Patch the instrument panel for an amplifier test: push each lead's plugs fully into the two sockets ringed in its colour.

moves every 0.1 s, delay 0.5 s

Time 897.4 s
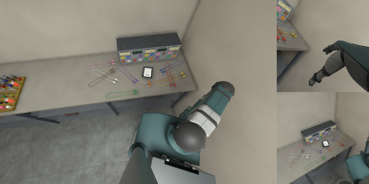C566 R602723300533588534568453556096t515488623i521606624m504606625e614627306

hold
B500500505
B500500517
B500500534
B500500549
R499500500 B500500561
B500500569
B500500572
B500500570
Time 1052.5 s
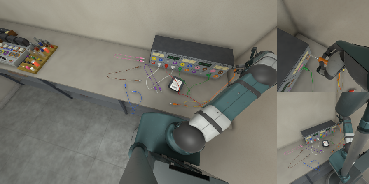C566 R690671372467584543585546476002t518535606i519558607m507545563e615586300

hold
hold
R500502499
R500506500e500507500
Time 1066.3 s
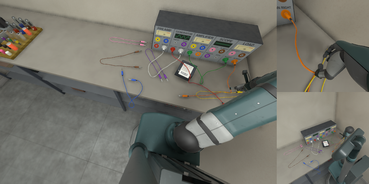C566 R669669324482596523598516510015t518526607i517568608m506543574e600549276

R481505464490487492500
R483504467491489493500
R490502480494494496500
R496501492
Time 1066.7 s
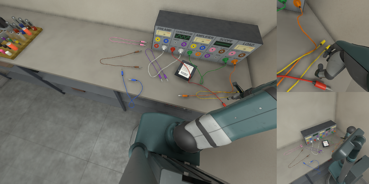C566 R662670309491599510596506528015t518526607i517568608m506543574e597545272

hold
hold
R499505507499497500500t500501500
R497510514499494499500t500504499i500497499m500500499
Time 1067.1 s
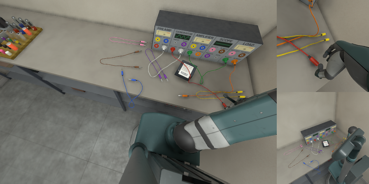C566 R655672295502600496590500543015t518526607i517568608m506543574e594541267

R497513513t500502500i500497500m500501500
R498513506500498500500t500504498i501496498m500500499
R499512502t500508497i501492497m500500497
R500509501t500501500i500498500m499500500
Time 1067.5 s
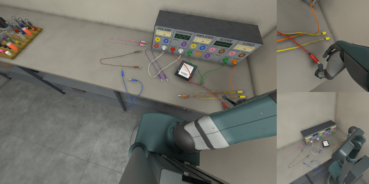C566 R655673295502600495589500545015t518526607i517568608m506543574e594541267

Rt500503499i500496499m500500498
R500501500t500495502i499504502m500500502
hold
hold
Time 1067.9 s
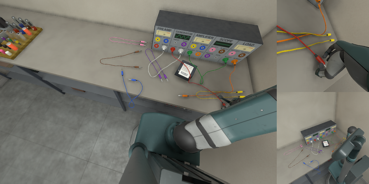C566 R654678298503600494587500549010t518529606i518565606m506544574e597544269

Rt500501500i500499500
Rt500506498i501494498m500500499
Rt500502500i500499500m500500501
Rt501506498i501495498m500500498
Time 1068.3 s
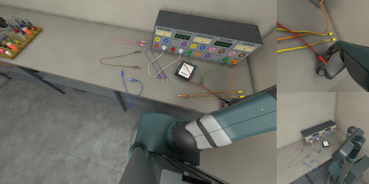C566 R654680298503600494587500549007t518531605i518563606m506543573e599545270

Rt500499501i500500501m500500501
Rt501504498i501495498m500500498
Rt500508496i501492496m500500497
Rt501510495i502490495
R500500500498497499500t501509496i502491496m500500497
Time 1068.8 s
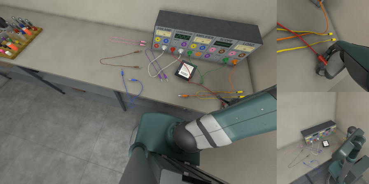C566 R654680298503600494587500549006t518532606i518562607m506543574e599545270

R500499500495491497500t501507497i502492497m500500497
R500499501492486494500t500506498i500493498m500500497
R500500501491485493500t500504499i500495499m500500497
R500500500491485493500t500502500i500496499m500500497
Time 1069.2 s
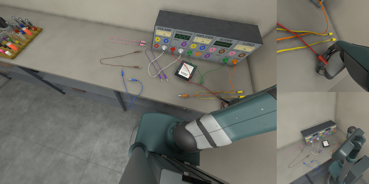C566 R654680298503600494587500549002t518535605i518560606m506543571e599545270

R499500500492486493500t500501500i501497499m500500497
R499500500492486492500t500500499i501498499m500501498
R499500501492486491500t500500499i500499499m500501500
R500500501492487491500m500501502
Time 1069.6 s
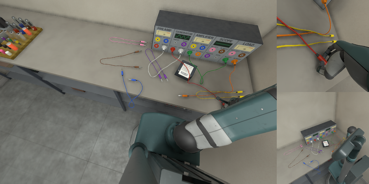C566 R654679298509599488581500559001t518535605i519559607m506543568e598545271

R500500500493487490500t500499501i500499500m500500503
R499500500493487489500t499499501i500499500m500499504
R499500500493488488500
R499500500495491491500m500500503
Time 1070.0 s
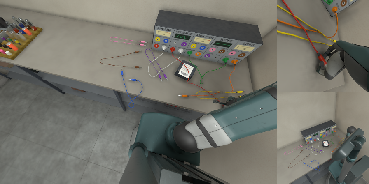C566 R655679298523595479567500574003t518534606i519560607m506544564e598545271

hold
R500500500499499499500m500500502
Rm500500502
Ri500500499
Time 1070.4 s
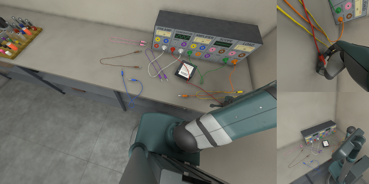C566 R655679298541588475551500586004t518533606i518560608m506544567e599546273

Rt500503498i500497498
R500501501t501506497i501494497m500500498
Rt501507497i501493497m500500497
Rt501507497m500500497
